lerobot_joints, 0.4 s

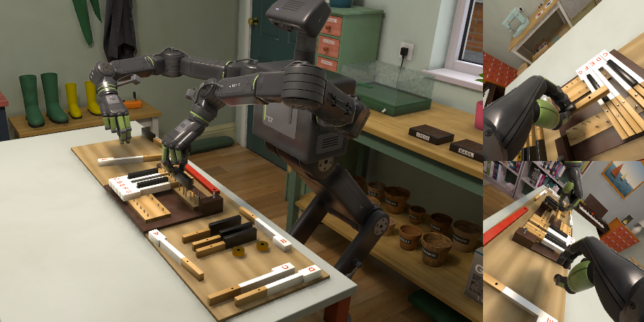R joints 93 60 -91 80 138 -72 -71, 497 -240 118, 1 21 -98, 12 97 20, 19, tips 15 30 124, 24 64 126, 7 63 125, -10 40 66, -22 39 59. L joints 120 22 -111 114 74 -71 94, 463 49 124, -1 -1 -100, -100 3 1, 7, tips 15 -35 124, 24 -57 125, 7 -56 126, -10 -43 56, -22 -42 51. Torso joints 350. Base. Camera 1024 1142 675, -53 -75 -40, -83 56 4
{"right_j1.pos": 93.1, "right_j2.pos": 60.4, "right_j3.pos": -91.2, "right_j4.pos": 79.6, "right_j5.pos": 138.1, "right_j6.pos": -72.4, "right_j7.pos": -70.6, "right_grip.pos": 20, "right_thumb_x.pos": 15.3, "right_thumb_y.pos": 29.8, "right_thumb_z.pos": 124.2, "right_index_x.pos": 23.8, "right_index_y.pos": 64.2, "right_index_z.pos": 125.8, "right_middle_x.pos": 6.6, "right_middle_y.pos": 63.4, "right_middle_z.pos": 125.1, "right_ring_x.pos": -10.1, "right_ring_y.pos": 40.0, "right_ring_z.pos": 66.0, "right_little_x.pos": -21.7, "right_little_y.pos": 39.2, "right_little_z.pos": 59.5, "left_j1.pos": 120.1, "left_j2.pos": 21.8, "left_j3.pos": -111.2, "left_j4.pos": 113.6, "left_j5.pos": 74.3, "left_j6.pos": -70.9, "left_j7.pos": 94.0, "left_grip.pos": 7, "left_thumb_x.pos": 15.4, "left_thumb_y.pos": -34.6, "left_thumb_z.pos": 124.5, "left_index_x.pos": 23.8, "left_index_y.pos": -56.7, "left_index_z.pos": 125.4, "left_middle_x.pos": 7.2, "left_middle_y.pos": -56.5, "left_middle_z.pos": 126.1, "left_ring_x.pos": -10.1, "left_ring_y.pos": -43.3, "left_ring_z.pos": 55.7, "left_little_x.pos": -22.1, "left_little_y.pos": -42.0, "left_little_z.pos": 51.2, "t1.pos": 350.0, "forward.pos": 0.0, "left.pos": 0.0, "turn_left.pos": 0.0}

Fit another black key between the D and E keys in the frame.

{"right_j1.pos": 93.2, "right_j2.pos": 60.4, "right_j3.pos": -91.2, "right_j4.pos": 79.6, "right_j5.pos": 138.1, "right_j6.pos": -72.4, "right_j7.pos": -70.6, "right_grip.pos": 20, "right_thumb_x.pos": 15.2, "right_thumb_y.pos": 30.3, "right_thumb_z.pos": 124.3, "right_index_x.pos": 23.8, "right_index_y.pos": 64.3, "right_index_z.pos": 125.8, "right_middle_x.pos": 6.6, "right_middle_y.pos": 63.2, "right_middle_z.pos": 125.3, "right_ring_x.pos": -10.1, "right_ring_y.pos": 40.0, "right_ring_z.pos": 66.0, "right_little_x.pos": -20.9, "right_little_y.pos": 38.8, "right_little_z.pos": 59.6, "left_j1.pos": 115.3, "left_j2.pos": 24.1, "left_j3.pos": -108.3, "left_j4.pos": 108.5, "left_j5.pos": 78.8, "left_j6.pos": -51.5, "left_j7.pos": 56.4, "left_grip.pos": 0, "left_thumb_x.pos": 16.4, "left_thumb_y.pos": -49.6, "left_thumb_z.pos": 119.1, "left_index_x.pos": 22.8, "left_index_y.pos": -49.6, "left_index_z.pos": 123.4, "left_middle_x.pos": 6.2, "left_middle_y.pos": -48.2, "left_middle_z.pos": 122.7, "left_ring_x.pos": -10.2, "left_ring_y.pos": -43.6, "left_ring_z.pos": 55.5, "left_little_x.pos": -21.4, "left_little_y.pos": -41.2, "left_little_z.pos": 50.8, "t1.pos": 349.9, "forward.pos": 0.0, "left.pos": 0.0, "turn_left.pos": 0.0}
